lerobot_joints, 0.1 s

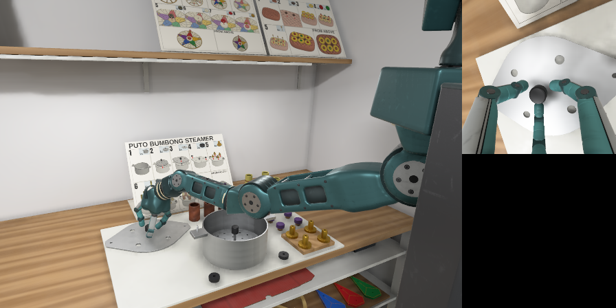R joints -51 60 32 20 -35 151, 514 574 39, 20 28 -94, -34 -88 -33, 43, tips 0 -30 153, 26 15 153, -25 15 152. Torso joints 584. Base. Camera -419 351 573, 96 -4 -28, -4 -100 2
{"j1.pos": -51.0, "j2.pos": 60.1, "j3.pos": 31.8, "j4.pos": 20.3, "j5.pos": -34.6, "j6.pos": 150.7, "grip.pos": 29, "thumb_x.pos": 0.0, "thumb_y.pos": -29.7, "thumb_z.pos": 152.6, "index_x.pos": 25.7, "index_y.pos": 14.8, "index_z.pos": 152.6, "middle_x.pos": -25.5, "middle_y.pos": 14.7, "middle_z.pos": 152.3, "t1.pos": 584.5, "forward.pos": 0.0, "left.pos": 0.0, "turn_left.pos": 0.0}

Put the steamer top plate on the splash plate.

{"j1.pos": -51.0, "j2.pos": 60.0, "j3.pos": 31.9, "j4.pos": 20.3, "j5.pos": -34.7, "j6.pos": 150.8, "grip.pos": 25, "thumb_x.pos": 0.0, "thumb_y.pos": -25.7, "thumb_z.pos": 152.6, "index_x.pos": 21.7, "index_y.pos": 12.3, "index_z.pos": 152.6, "middle_x.pos": -21.0, "middle_y.pos": 12.2, "middle_z.pos": 152.3, "t1.pos": 584.5, "forward.pos": 0.0, "left.pos": 0.0, "turn_left.pos": 0.0}
